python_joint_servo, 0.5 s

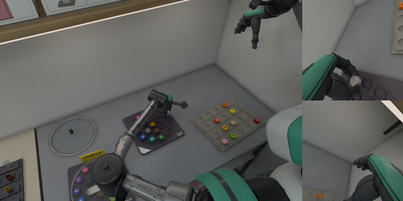R joints 104 22 -42 80 51 -114 36, 570 -133 424, 0 0 -100, 100 0 0, 96, tips 15 -12 123, 21 106 124, 4 106 125, -13 107 122, -28 104 102. L joints 82 57 -77 102 71 -55 15, 568 176 76, 0 1 -100, -85 52 0, 19, tips 15 -30 124, 24 -64 125, 7 -65 125, -10 -42 56, -22 -42 51. Torso joints 225. Base. Camera -14 377 821, 66 -14 -73, -24 -97 -3
right.servo_j([1.809, 0.381, -0.728, 1.392, 0.895, -1.992, 0.636])
right.gripper.move(0.096)
right.move_thumb(0.015, -0.012, 0.123)
right.move_index(0.021, 0.106, 0.124)
right.move_middle(0.004, 0.106, 0.125)
right.move_ring(-0.013, 0.107, 0.122)
right.move_little(-0.028, 0.104, 0.102)
left.servo_j([1.425, 0.988, -1.349, 1.776, 1.242, -0.954, 0.270])
left.gripper.move(0.019)
left.move_thumb(0.015, -0.030, 0.124)
left.move_index(0.024, -0.064, 0.125)
left.move_middle(0.007, -0.065, 0.125)
left.move_ring(-0.010, -0.042, 0.056)
left.move_little(-0.022, -0.042, 0.051)
torso.move(0.225)
base.move(0.000, 0.000, 0.000)

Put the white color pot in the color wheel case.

right.servo_j([1.811, 0.380, -0.728, 1.390, 0.895, -1.993, 0.635])
left.servo_j([1.400, 1.085, -1.360, 1.654, 1.365, -0.868, 0.077])
left.gripper.move(0.004)
left.move_thumb(0.016, -0.041, 0.121)
left.move_index(0.023, -0.057, 0.123)
left.move_middle(0.006, -0.059, 0.123)
left.move_ring(-0.011, -0.043, 0.056)
left.move_little(-0.021, -0.041, 0.052)
